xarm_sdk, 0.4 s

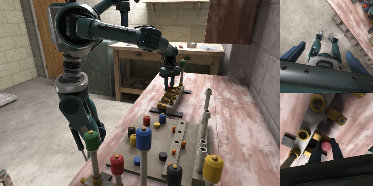R 510 -165 51, 1 0 -100, -99 -15 -1, 25. L 300 60 389, 0 0 -100, 0 -100 0, 110. Base. Camera 96 -1094 458, 23 89 -40, 97 -25 0
right.set_servo_cartesian([510.0, -164.8, 51.1, -179.3, -0.1, -81.5])
right.set_gripper_position(196)
left.set_servo_cartesian([299.7, 59.9, 388.8, 179.9, 0.0, 0.0])
left.set_gripper_position(850)
base.move(0.0, 0.0, 0.0)

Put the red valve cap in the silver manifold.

right.set_servo_cartesian([510.3, -164.7, 50.1, -180.1, -0.5, -81.5])
right.set_gripper_position(311)
left.set_servo_cartesian([301.3, 59.5, 389.4, 180.0, 0.0, 0.0])
